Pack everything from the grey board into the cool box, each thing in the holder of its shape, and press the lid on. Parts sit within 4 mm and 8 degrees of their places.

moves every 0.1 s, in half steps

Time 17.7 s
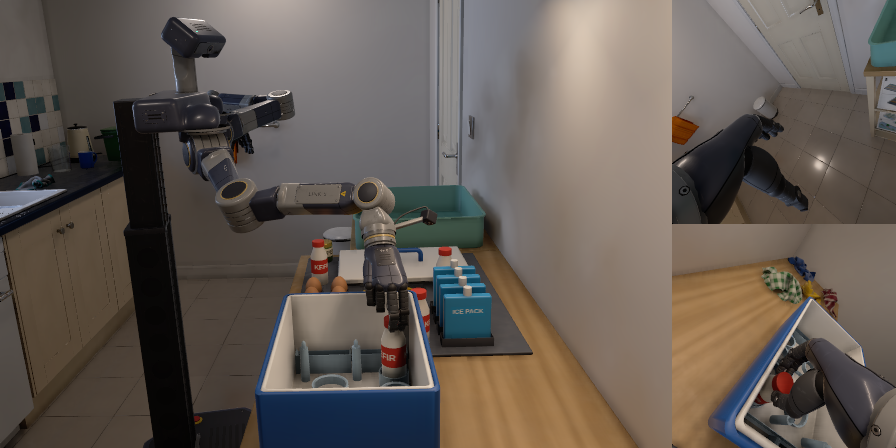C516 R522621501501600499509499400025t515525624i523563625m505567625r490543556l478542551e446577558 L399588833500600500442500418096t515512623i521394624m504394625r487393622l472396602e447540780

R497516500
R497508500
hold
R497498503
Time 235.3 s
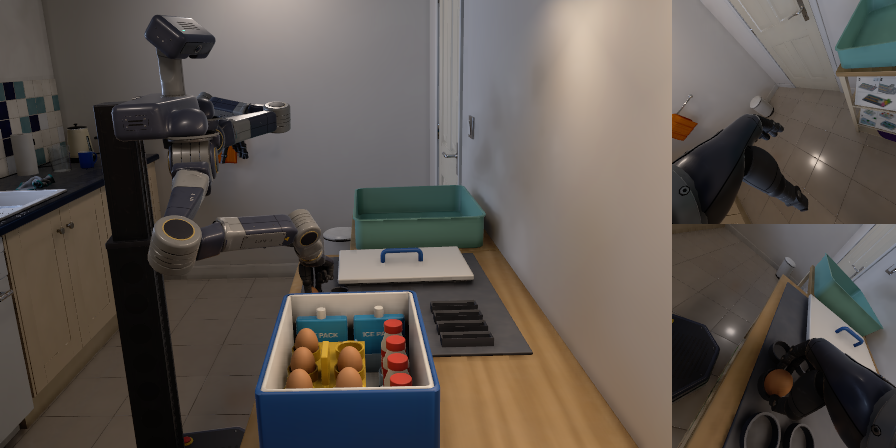C516 R478646599500600500517500599036t515520624i524571626m506570625r490540561l479540555e418588524 L398589803500600500442500418096t515512623i521394624m504394625r487393622l472396602e446548751

Rt501510499i499494499r500501497l500500498
Rt501511498m500495498l500500498
R499492498m500496499r500501497l500500498
R499478498500502500500l500501498
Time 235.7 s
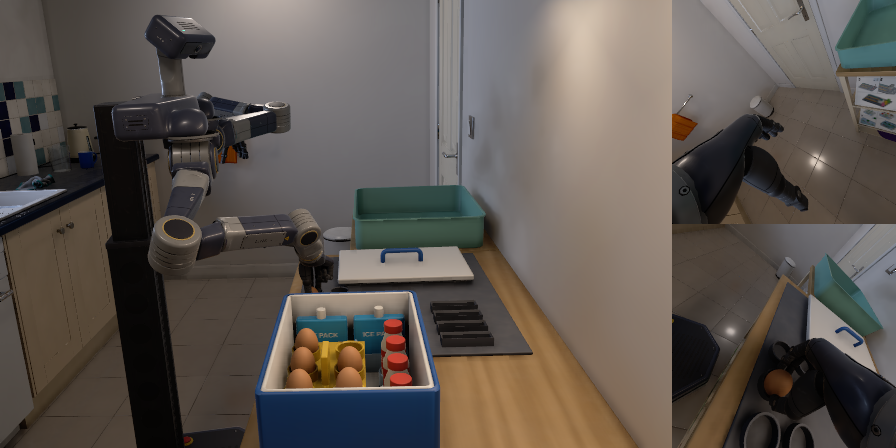C516 R478646599500600500517500599035t515520624i524571626m506569625r490541558l479541553e418587524 L398589803500600500442500418096t515512623i521394624m504394625r487393622l472396602e446548751

R499454490500506500500
R505428472500512500500r500501499e486460483
R509418450500514500500e474454483
R512422431500514500500e467460486
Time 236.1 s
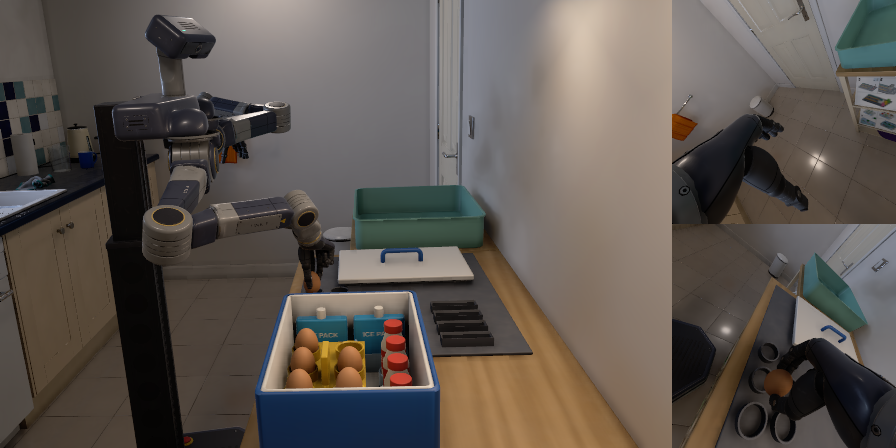C516 R479632593500600500524500597035t515520624i524571626m506570625r490542557l478542551e414580521 L398589803500600500442500418096t515512623i521394624m504394625r487393622l472396602e446548751

R516432417500512500500e465468490
R521442411500512500500e469470492
R521448408500510500500e476470494
R521452405500508500500e482472494
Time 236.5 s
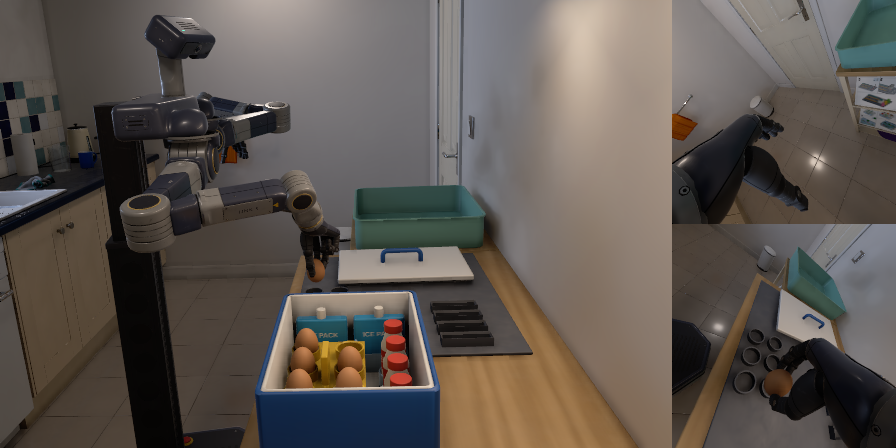C516 R484619574501600500533500595035t515520624i524571626m506570625r490542557l478542551e407574520 L398589803500600500442500418096t515512623i521394624m504394625r487393622l472396602e446548751

R521456402500508500500e492478497
R520460401500508500500e499476496
R520462401500508500500e505478496
R521464399498508501500e512476495
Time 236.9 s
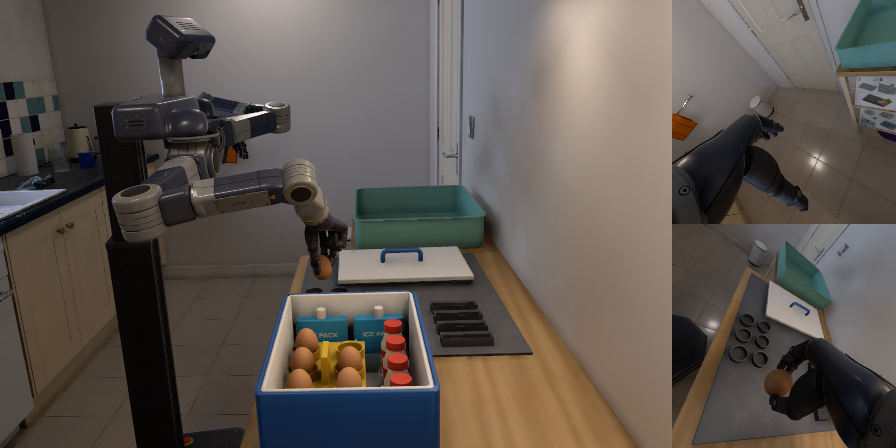C516 R488611556501600500538499593035t515520624i524571626m506570625r490542557l478542551e406569519 L398589803500600500442500418096t515512623i521394624m504394625r487393622l472396602e446548751

R521466399498508501500e517476496
R521470399500508500500e527476495
R523474398499508498500e529478496
R523480398497510500500e537478497
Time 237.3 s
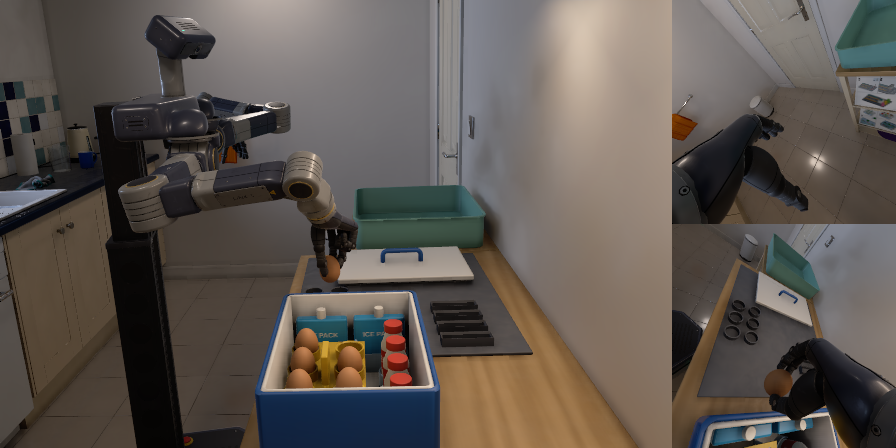C516 R493603531501600501544499590035t515520624i524571626m506570625r490542557l478542551e411564518 L398589803500600500442500418096t515512623i521394624m504394625r487393622l472396602e446548751

R522488397498512501500e541478499
R522498397500512500500e547488502
R521516399497514500500e549498505
R519538406497516500500e555502505
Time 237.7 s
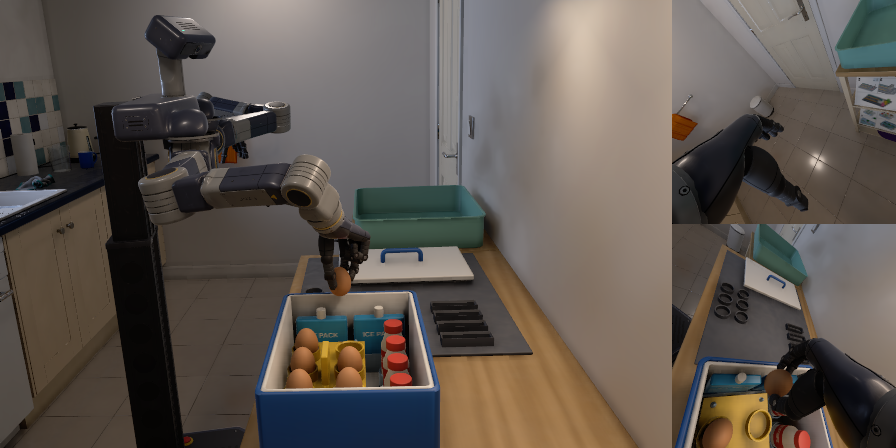C516 R499603508501600501552499585035t515520624i524571626m506570625r490542557l478542551e421561518 L398588803500600500442500418096t515512623i521394624m504394625r487393622l472396602e446548751

R515562423498518501500e549514508
R511580445498518501500e535530510
R505580469497514500500e517534507
R501560489499508498500
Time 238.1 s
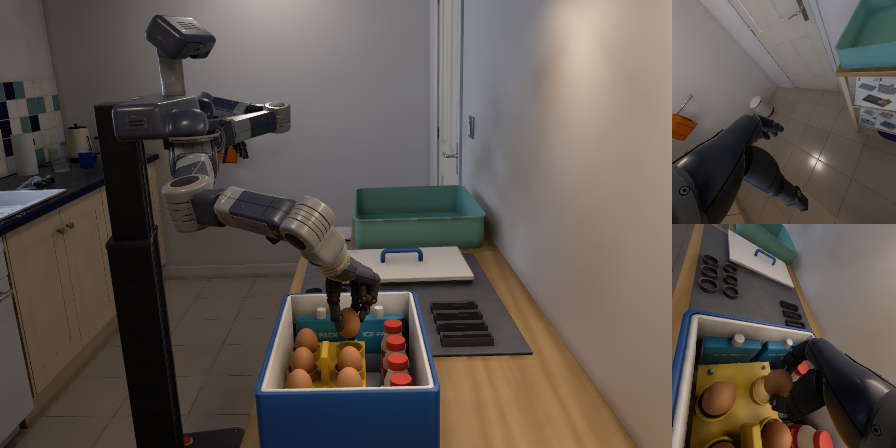C516 R501616496500600501561499579035t515520624i524571626m506570625r490542557l478542551e429566520 L398588802500600500442500418096t515512623i521394624m504394625r487393622l472396602e446548751

R499534498499504498500
R498512501
hold
hold
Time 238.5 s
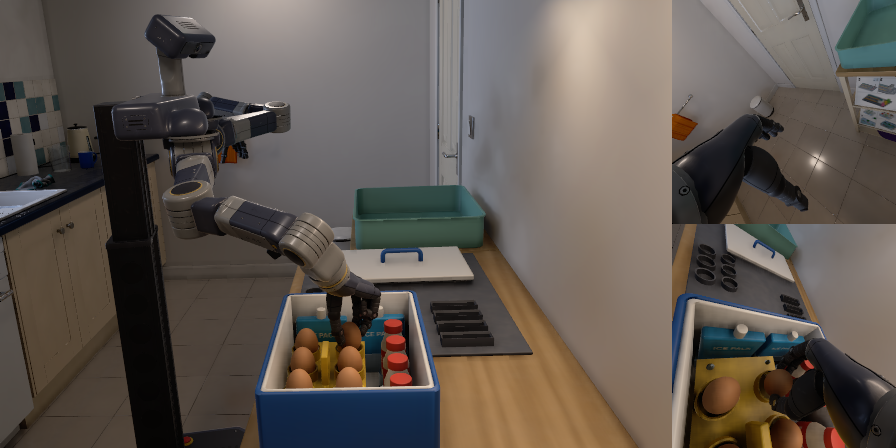C516 R502623495501600500563499577035t515520624i524571626m506570625r490542557l478542551e429569520 L398589803500600500442500418096t515512623i521394624m504394625r487393622l472396602e446548751

hold
hold
Ri499493498m500496499r499501499
R497496503
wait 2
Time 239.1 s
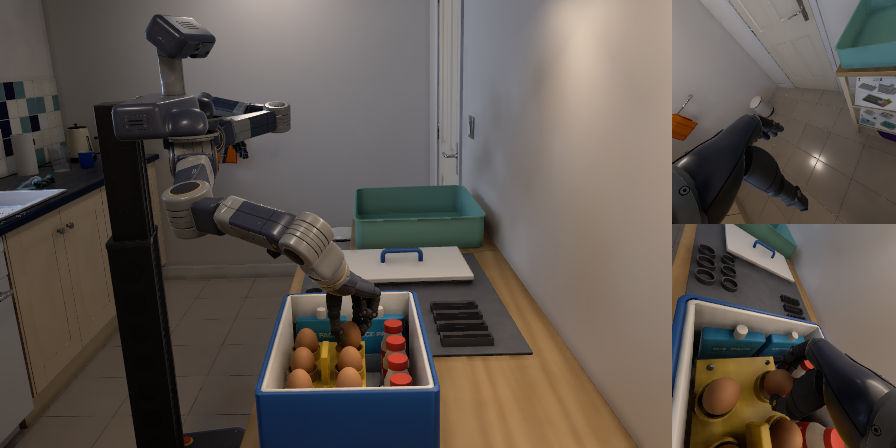C516 R502623495501600500563499577035t515520624i523570625m506570625r490543556l478542551e429569520 L398588802500600500442500418096t515512623i521394624m504394625r487393622l472396602e446548751

hold
R500506500498502501500
R499512498
R497514500
R497512500
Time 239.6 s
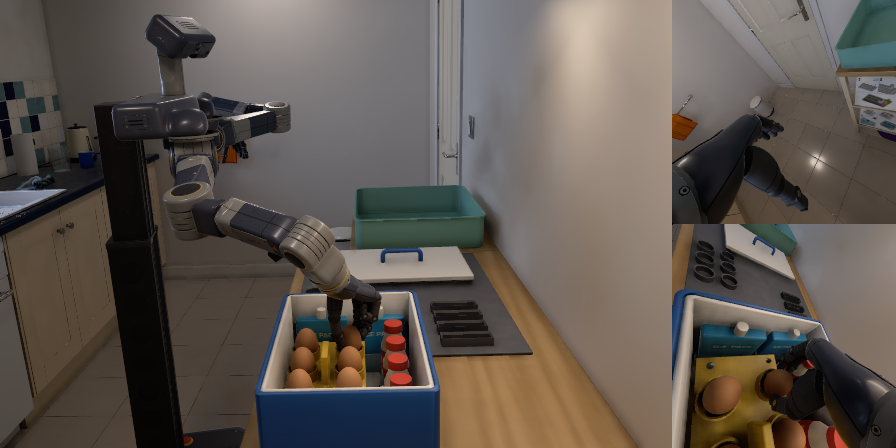C516 R502625495500600499564500577035t515520624i523570625m506570625r489543556l478542551e429570520 L398588803500600500442500418096t515512623i521394624m504394625r487393622l472396602e446548751

R498508501
hold
hold
Rt500508499i499495499m500498500
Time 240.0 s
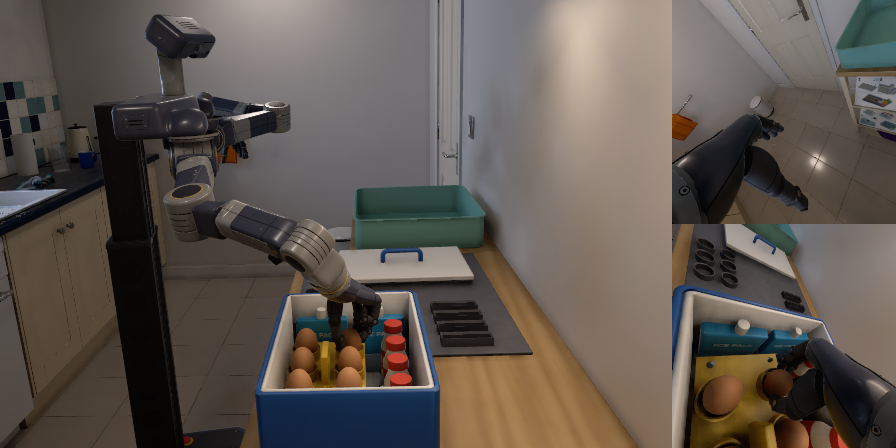C516 R502626495500600499564500577035t515520624i523570625m506570625r489543556l478542551e429570521 L398588803500600500442500418096t515512623i521394624m504394625r487393622l472396602e446548751

Rt500503500i500498500m500499500
Rt500499500i500501500m500501500
Rt500498500i500502500m500502500
Rt500497500i500504500m500504500
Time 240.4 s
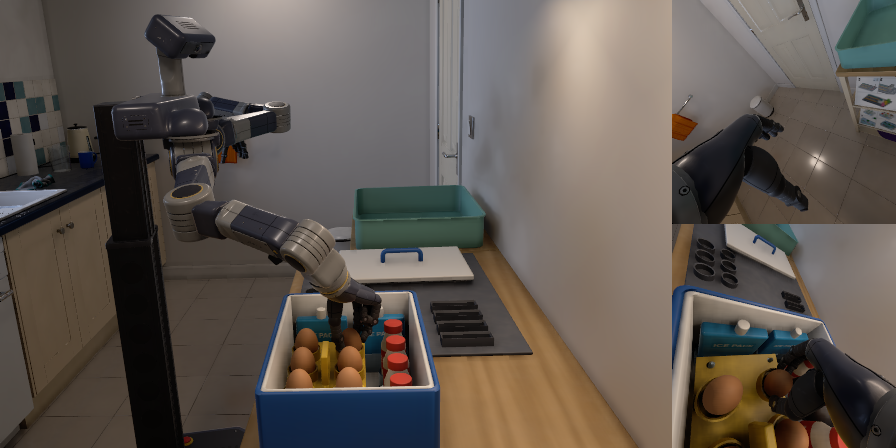C516 R502626495500600499564500577038t515518624i524572625m506571625r489543556l478542551e429570521 L398589803500600500442500418096t515512623i521394624m504394625r487393622l472396602e446548751

Rt500496500i500504500m500505500
hold
Rt500499500i500503500m500504500r500498503l500499502
R496496501t500501500r500498506l501498505
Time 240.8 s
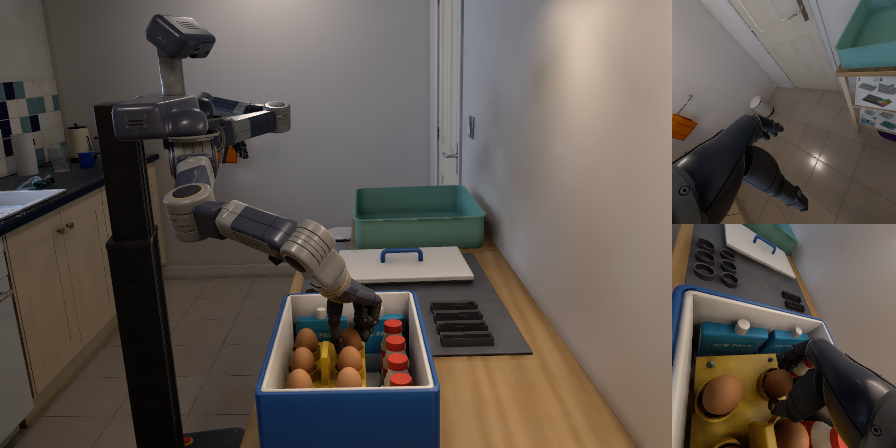C516 R502626495500600499564500577046t515515624i524576625m506576625r489542557l478541552e429570521 L398588803500600500442500418096t515512623i521394624m504394625r487393622l472396602e446548751

R497488500r500500505l500499504
R498476501r500500503
R498458501r500500502l500500502
R497442500r500500502
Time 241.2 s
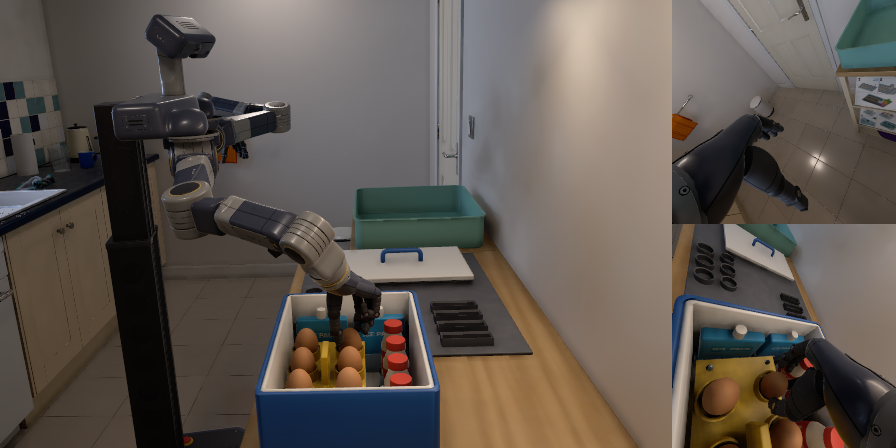C516 R502621495500600499564500577047t515516624i524577625m506578625r490541562l478540556e428568520 L398588802500600500442500418096t515512623i521394624m504394625r487393622l472396602e446548751

R498430501r500500502e496462495
R498432501r500500502l500500502
R498446501
R498466501r500500502
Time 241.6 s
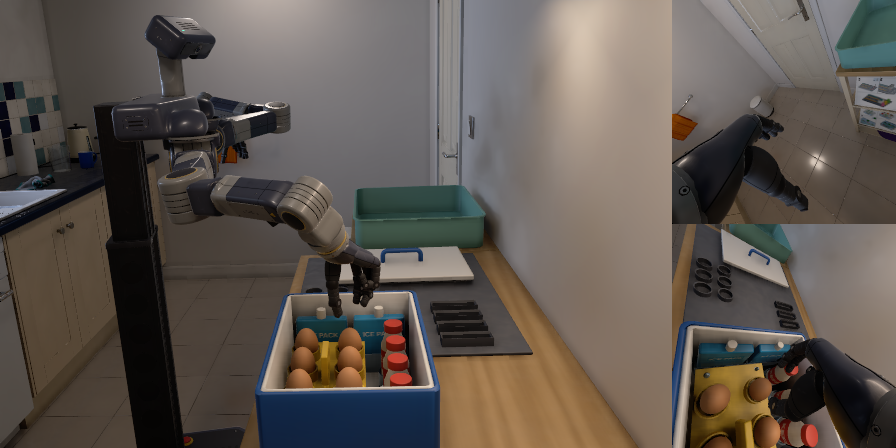C516 R502608495500600499564500577047t515516624i524577625m506578625r490541564l478540558e428561519 L398589803500600500442500418096t515512623i521394624m504394625r487393622l472396602e446548751

R498484501l501500501
Rr500499501
Rl501499501
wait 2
Rt500497501i500505501m500502500r500500501
Rt500489502i499511502m499509501r500497512l501499504
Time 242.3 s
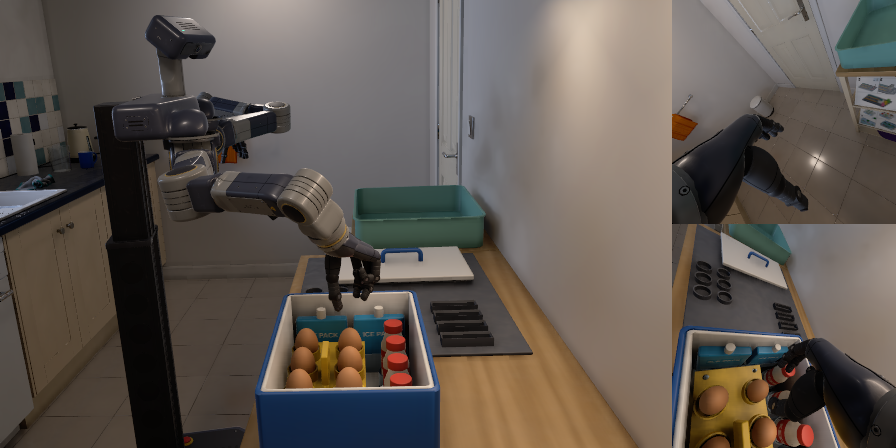C516 R502606495500600499564500577048t515515625i524578626m506578625r490540566l479539560e428560519 L398588803500600500442500418096t515512623i521394624m504394625r487393622l472396602e446548751

Rt500479500i498521500m499519501r499512541l501500525
Rt501477498i498520498m498522500r497544554l497523546
Rt501483497i498514498m498520499r498562542l491557540
Ri499507499r499551516l492560519
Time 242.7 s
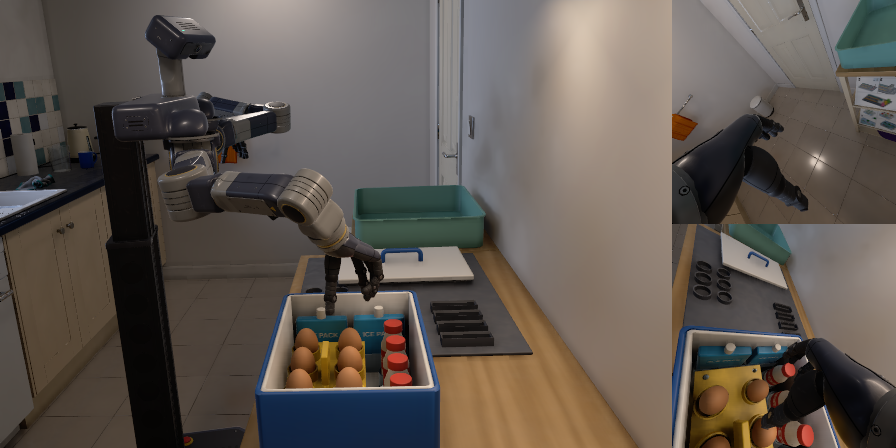C516 R502606495500600499564500577095t515491624i521601625m505601626r487576622l476560606e428560519 L398588803500600500442500418096t515512623i521394624m504394625r487393622l472396602e446548751

Ri500505499r500523501l495541498
Rr500513498l500518493
hold
R497496503t500508501i500496501m500496500r500499499l501500500
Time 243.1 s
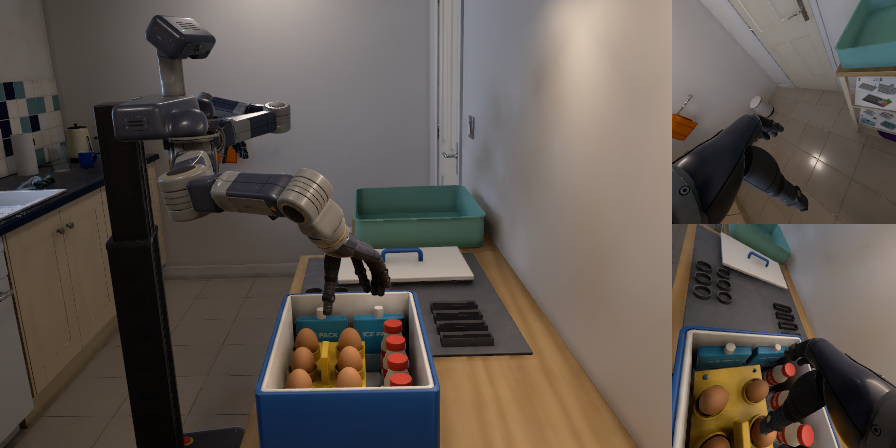C516 R502606495500600499564500577096t515488623i521606624m504606626r487605622l472603603e428560519 L398588803500600500442500418096t515512623i521394624m504394625r487393622l472396602e446548751

R499488508500496500500t500516501i500488501m500488499r500490499l501493504
R503478521500494500500t499515501i500488501m500489500r500490499
R512480553500490500500t499513500i500488500m500488500r500489500l500494503
R518488585500490500500t500513500i500489500m500488500r500488500l500492503e480502496
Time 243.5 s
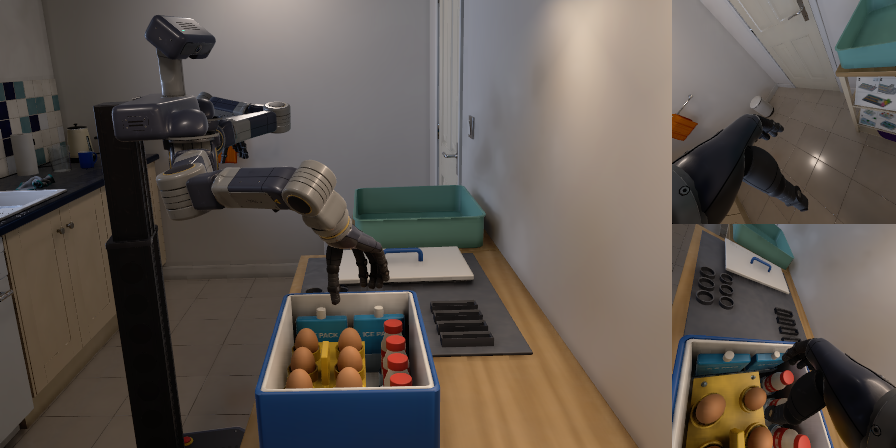C516 R503603501500600499561500580074t515505624i521592626m504594625r487594621l472596607e427560519 L398588802500600500442500418096t515512623i521394624m504394625r487393622l472396602e446548751

R522500602500490500500t500514500i500489500m500488500r500488500l500490503e482508497
R521508606500490500500t500514500i500489500m500488500r500488500l500490502e489514499
R522514608502488499500t500511500i500489500m500488500r500488500l500487500e503516500
R524516607502488499500t500508500i500488500m500488500r500488500l500489500e510512502
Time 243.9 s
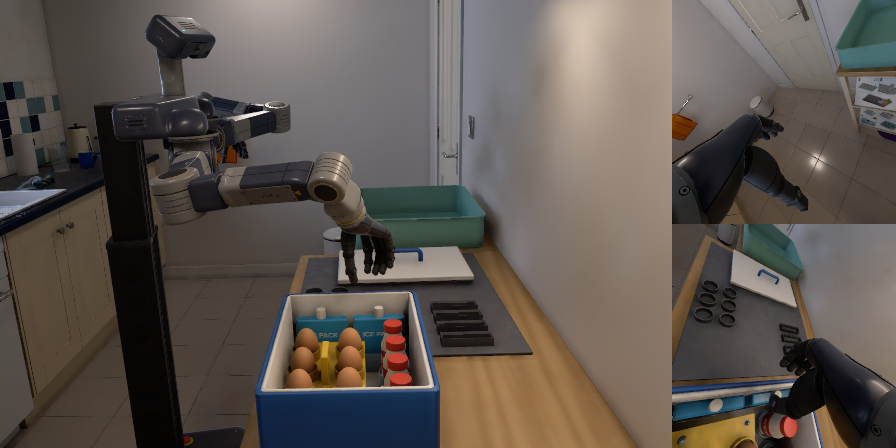C516 R509604524500600499554501584043t515521624i521578626m504579625r488578622l472583610e425562519 L398589803500600500442500418096t515512623i521394624m504394625r487393622l472396602e446548751

R525514608502488499500t500501500i500493500m500489500r500495500l500490500e517512504
R523512609502488499500t500502500i500494500m500495500r500495500l500495500e526514506
R523514609500488500500t500500499i500498500m500500499r500497500l500495500e533512508
R525514608500488500500t501506499i500496499m500500499e540506510
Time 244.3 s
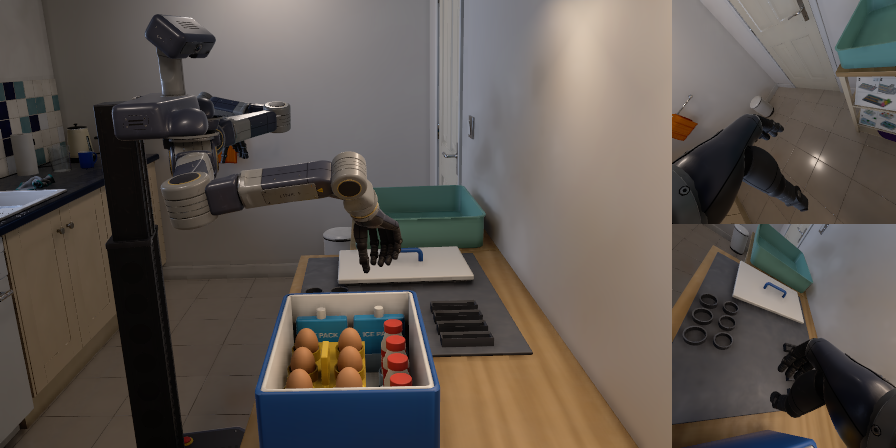C516 R515608547500600499546501589031t515524624i521569626m504570625r488570622l472573609e430564520 L398589803500600500442500418096t515512623i521394624m504394625r487393622l472396602e446548751

R524514607502488499500t500501500i500498500m500499500e549506513
R524512607502488499500t500504499i500497499m500497500r500499500e548508516
R522514608502488499500t500507499i500496499m500496500e555510521
R522514608500488500500t500501500i500499500m500501500e562504526
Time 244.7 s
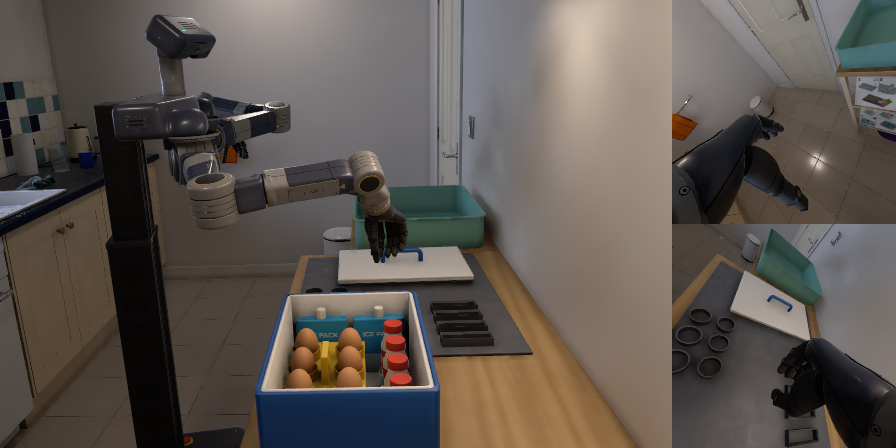C516 R520611571500600499537501593023t515529623i521566625m504568625r488569622l472571609e441566523 L398589803500600500442500418096t515512623i521394624m504394625r487393622l472396602e446548751

R524514607500488500500t500497501i500502501m500501501e563504530
R525514608502488499500e565506536
R525514608502490499500e568504542
R524512607502490499500m500499500e567504547
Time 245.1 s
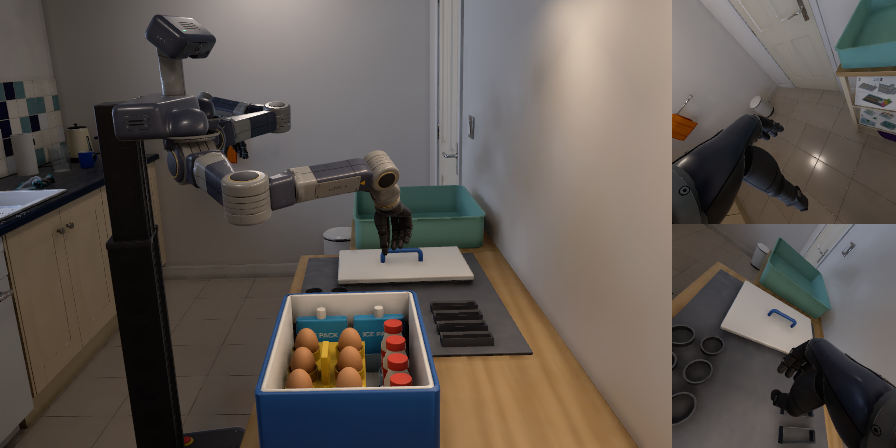C516 R526614595500600499529501596027t515526624i521568626m504569626r488568622l472571609e455566531 L398589803500600500442500418096t515512623i521394624m504394625r487393622l472396602e446548751

R524512607502488499500e568502555
R524514607500488500500e566504561
R524514607500488500500e566506570
R524514607502488499500e564504577
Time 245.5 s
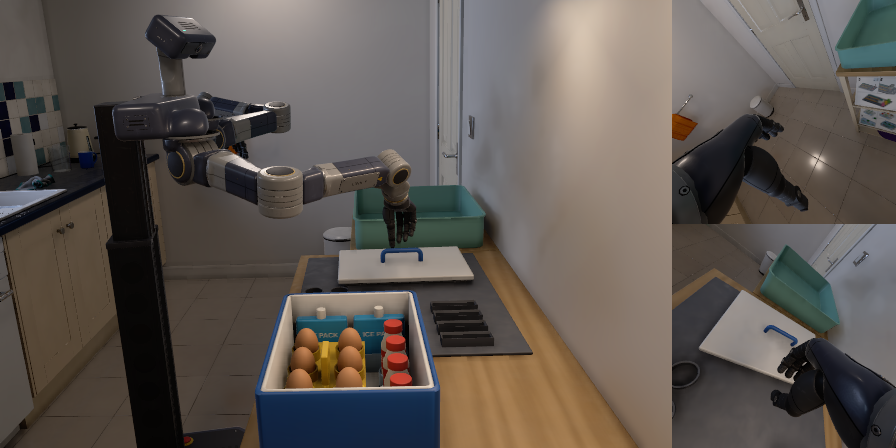C516 R532618618499600499520501598027t515526624i521568626m504568626r488568622l472571609e470567544 L398589803500600500442500418096t515512623i521394624m504394625r487393622l472396602e446548751

R522514605502488499500e557508581
R522514605502490499500e551508586
R522516605502490499500e548508596
R522520605500490500500e541506602
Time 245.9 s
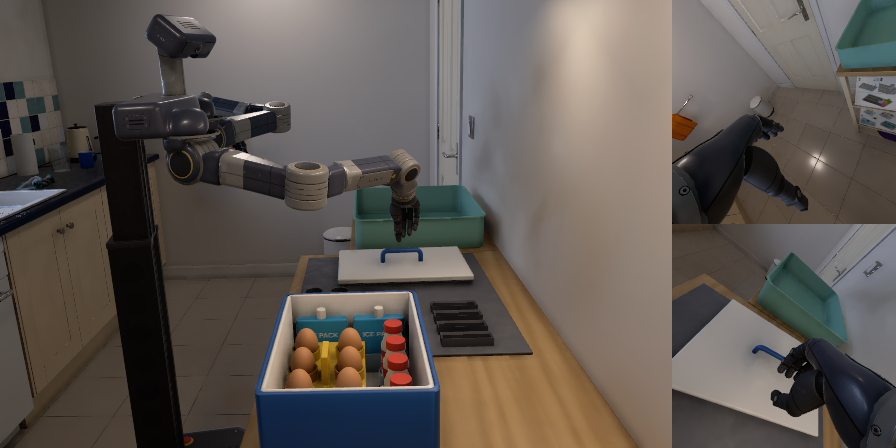C516 R538621642499600500512500599027t515526624i521568626m504568626r488568622l472571609e482568563 L398589803500600500442500418096t515512623i521394624m504394625r487393622l472396602e446548752

R521530601500488500500e530514609
R519538586500488497500e522518605
R512540556500490497500e511516577
R505534524502492499500
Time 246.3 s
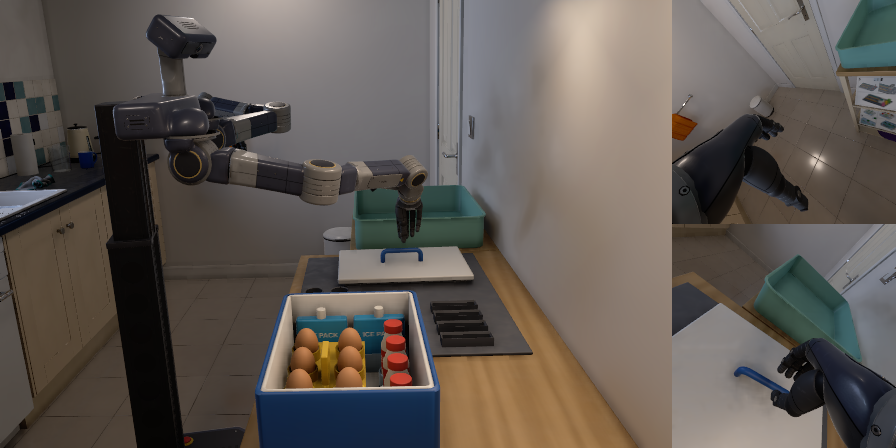C516 R542629661499600499503501600027t515526624i521568626m504568626r488568622l472571609e487571584 L398589803500600500442500418096t515512623i521394624m504394625r487393622l472396602e446548752

R501518504502494499500
hold
hold
hold
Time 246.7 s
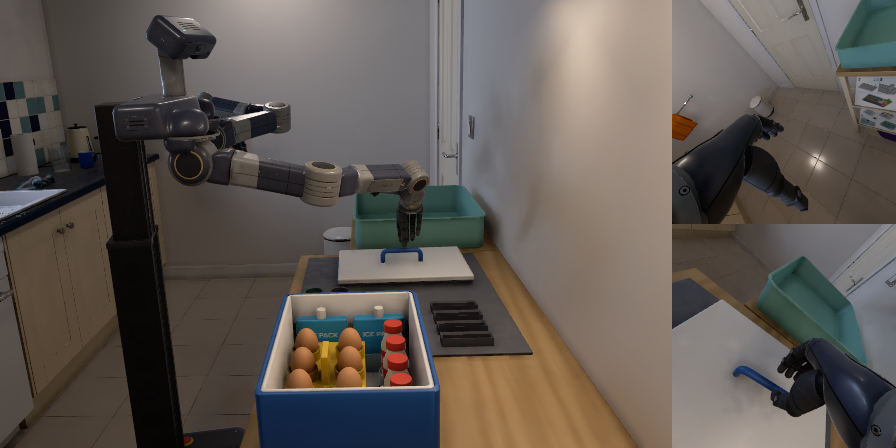C516 R542632662499600500501500600027t515526624i521568626m504568626r488568622l472571609e487572587 L398589803500600500442500418096t515512623i521394624m504394625r487393622l472396602e446548752

hold
hold
hold
hold
hold
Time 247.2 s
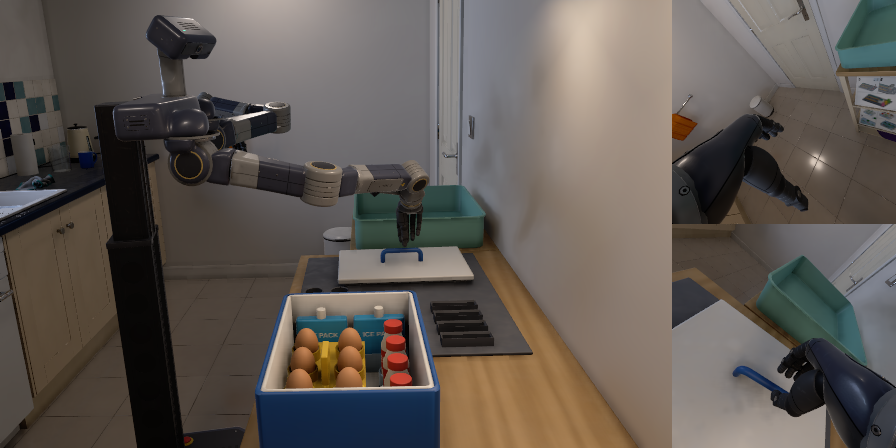C516 R542632662500600500501500600027t515526624i521568626m504568626r488568622l472571609e487572587 L398589803500600500442500418096t515512623i521394624m504394625r487393622l472396602e446548752

R491504492502502499500
R484512487
R485524489
R493532495t500504500i500495500m500495500r500496500l500496500
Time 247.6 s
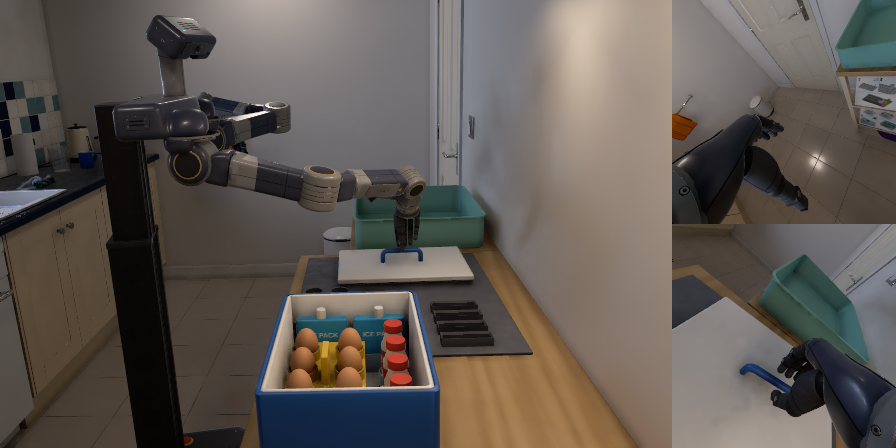C516 R540635660500600500502500600027t515526624i521568626m504568626r488568622l472571609e486574583 L398589803500600500442500418096t515512623i521394624m504394625r487393622l472396602e446548752

R496534498t500505500i500494500m500494500r500495500l500495500
R499528498i500494500m500494500r500495500l500495500
R499516498t500504500i500494500m500494500r500495500l500494500
R497504497t500504500i500494500m500494500r500495500l500494500
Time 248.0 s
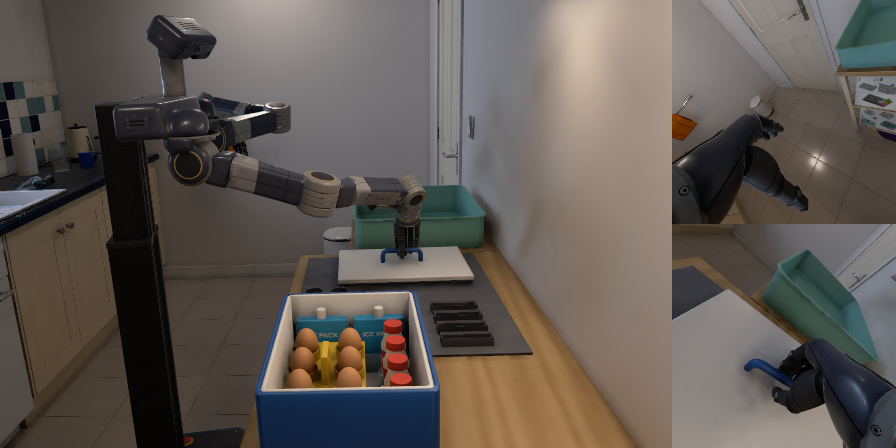C516 R540641660500600500502500600014t515531624i521560626m504560626r488562622l472564609e485578585 L398589803500600500442500418096t515512623i521394624m504394625r487393622l472396602e446548752

Rt500504500i500494500m500494500r500495500l500494500
Rt500504500i500494499m500494499r500495500l501494500
Rt500504500i500498499m500494499r500499500l501499500
Rt500504500
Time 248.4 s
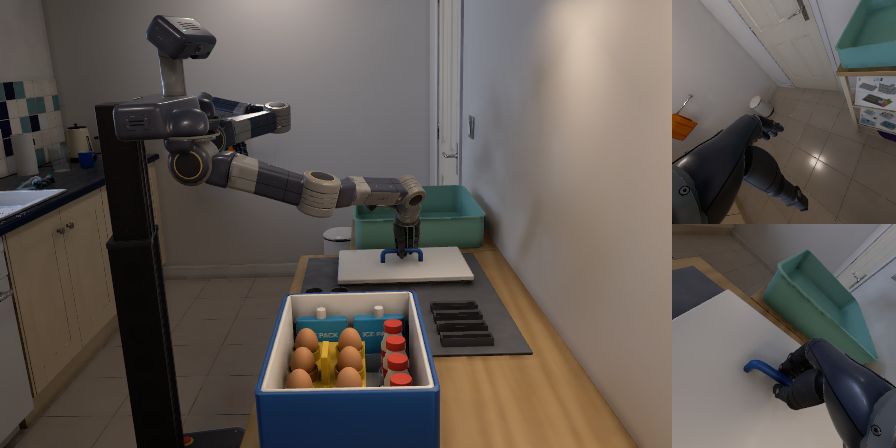C516 R540641660500600500502500600003t515536624i521555625m504553625r487558622l472559610e485578584 L398589803500600500442500418096t515512623i521394624m504394625r487393622l472396602e446548752

Rt500504500m500499500
Rt499505500m500501500
Rt500506498i499497499m500498499r500499499l500499499
Rt502516493i499490496m501493497r500497499l500498499
Rt503526487i499484493m501490495r500496498
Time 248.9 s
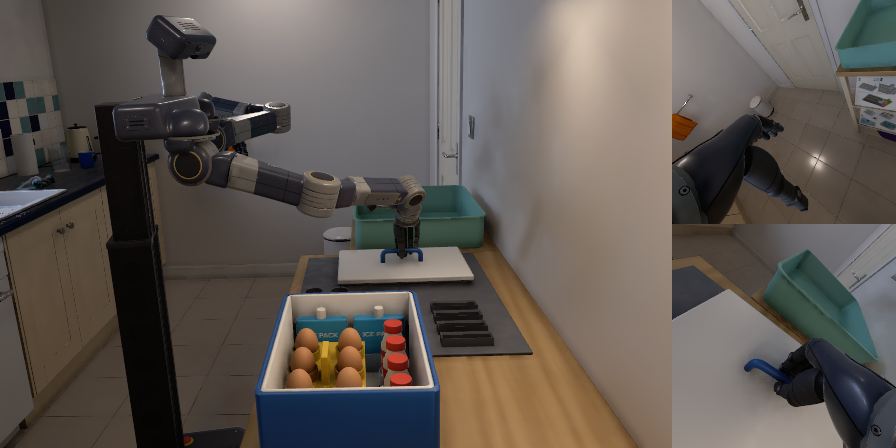C516 R540641660500600500502500600000t515540624i521555625m504553625r487558621l472560609e485578584 L398589803500600500442500418096t515512623i521394624m504394625r487393622l472396602e446548752

Rt503527486i499484493m501490495
Rt503525488m500492496r501497499
Rl501498500
R496494498t502523489
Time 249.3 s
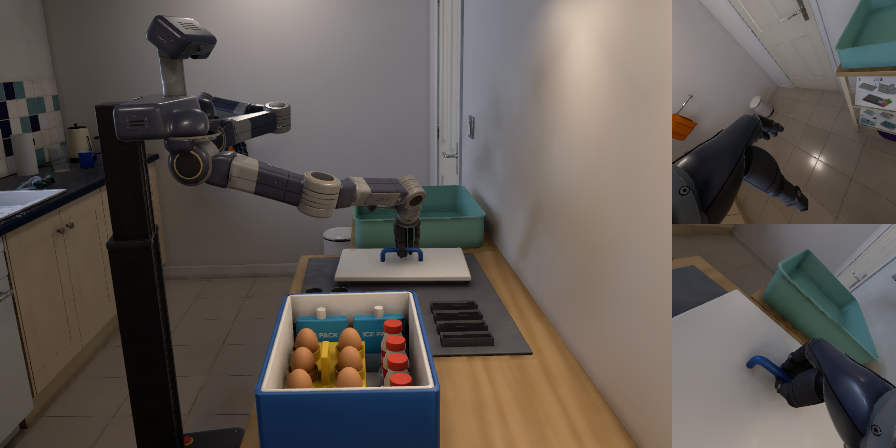C516 R540641660500600500502500600000t516543623i520554624m504550624r488556621l472559609e485578584 L398589803500600500442500418096t515512623i521394624m504394625r487393622l472396602e446548752

R496492498
hold
R499494498
hold
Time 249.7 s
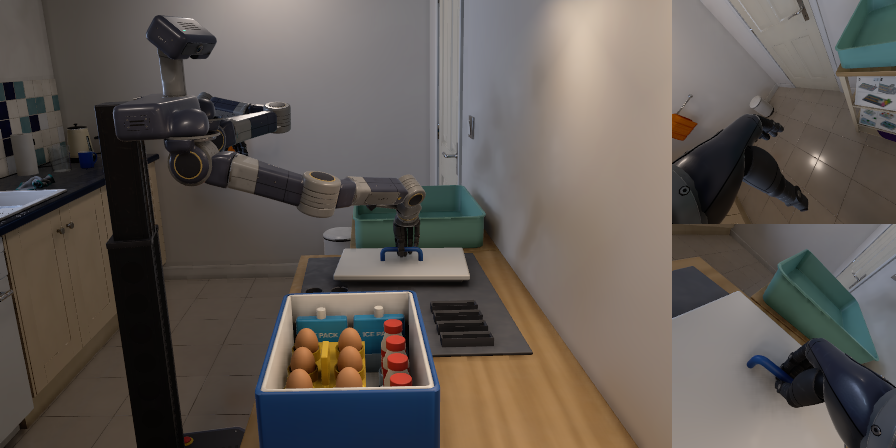C516 R540641660500600500502500600000t516543623i520554624m504550624r488555621l473558609e485578584 L398589803500600500442500418096t515512623i521394624m504394625r487393622l472396602e446548752

hold
R497484497
R497468497
R497450497
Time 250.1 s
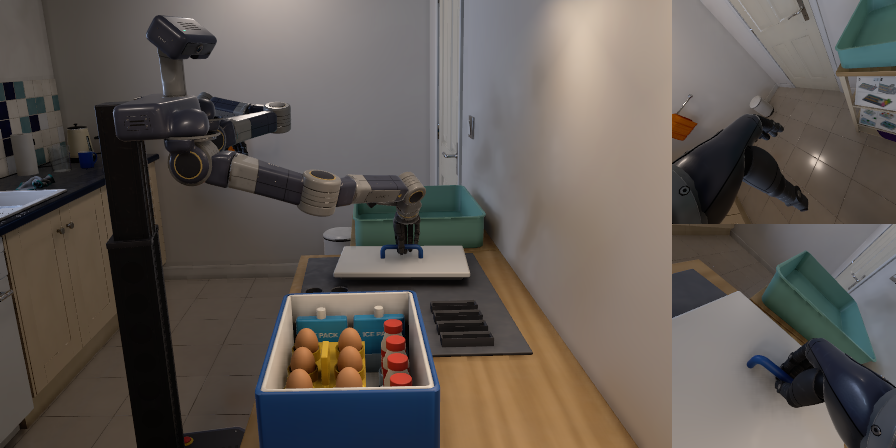C516 R540638660500600500502500600000t516543623i520554624m504550624r488555621l473558609e485577584 L398589803500600500442500418096t515512623i521394624m504394625r487393622l472396602e446548752

R497438497e508464493
R497444497
R497460497
R496478498
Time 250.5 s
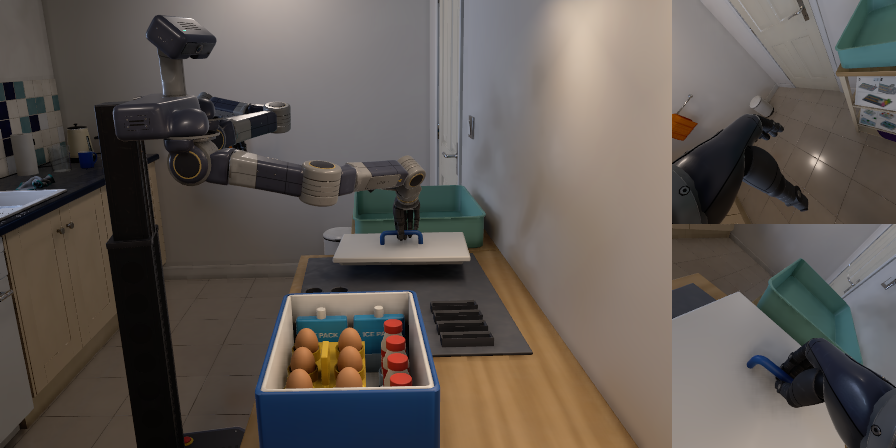C516 R540627660500600500502500600000t516543623i520554624m504550624r488555620l473558609e486571582 L398589803500600500442500418096t515512623i521394624m504394625r487393622l472396602e446548752

hold
hold
Ri500484493m501494497l500498500
hold
